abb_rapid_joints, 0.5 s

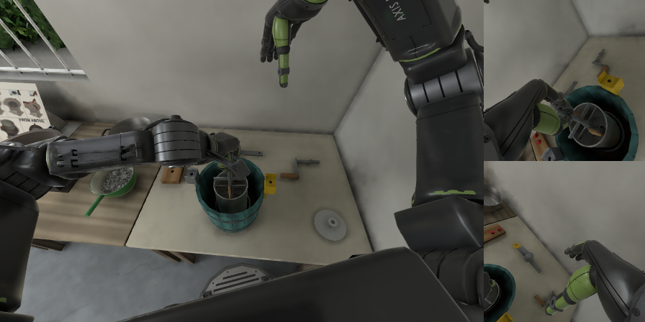R joints 99 39 -55 108 -106 112 -121, 463 -169 1261, 0 0 -100, 100 0 0, 96, tips 15 -12 123, 21 106 124, 4 106 125, -13 107 122, -28 104 102. L joints 81 24 -80 126 52 -80 61, 383 -45 1046, 5 -3 -100, -76 65 -6, 0, tips 15 -37 124, 24 -48 125, 5 -55 125, -10 -43 56, -22 -42 51. Torso joints 472. Base. Camera 98 -17 1433, 60 -13 -79, -22 -98 0
T_ROB_R: MoveAbsJ [99.0,39.4,-54.6,108.3,-106.3,111.6,-121.0], vmax, fine, tool0;
T_ROB_R: g_MoveTo 96.0;
T_ROB_R: Set_thumb [14.9,-11.9,123.1];
T_ROB_R: Set_index [21.1,105.6,124.2];
T_ROB_R: Set_middle [3.9,106.2,125.3];
T_ROB_R: Set_ring [-12.6,106.7,121.6];
T_ROB_R: Set_little [-28.2,104.3,102.2];
T_ROB_L: MoveAbsJ [81.4,23.5,-80.4,125.7,51.5,-79.9,60.6], vmax, fine, tool0;
T_ROB_L: g_MoveTo 0.0;
T_ROB_L: Set_thumb [14.7,-36.7,123.8];
T_ROB_L: Set_index [23.6,-48.4,124.7];
T_ROB_L: Set_middle [5.2,-54.8,125.3];
T_ROB_L: Set_ring [-10.1,-43.2,55.8];
T_ROB_L: Set_little [-21.8,-41.8,50.6];
Set_torso [471.7];
Set_base [0.0,0.0,0.0];

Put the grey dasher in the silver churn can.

T_ROB_R: MoveAbsJ [99.3,39.3,-54.5,108.0,-106.2,111.8,-121.1], vmax, fine, tool0;
T_ROB_L: MoveAbsJ [74.9,24.3,-86.4,124.9,41.6,-75.7,61.4], vmax, fine, tool0;
T_ROB_L: Set_thumb [13.5,-49.2,119.6];
T_ROB_L: Set_index [22.3,-44.4,123.1];
T_ROB_L: Set_middle [5.2,-44.0,119.5];
T_ROB_L: Set_ring [-10.2,-43.5,55.6];
T_ROB_L: Set_little [-21.4,-41.8,50.5];
Set_torso [469.4];
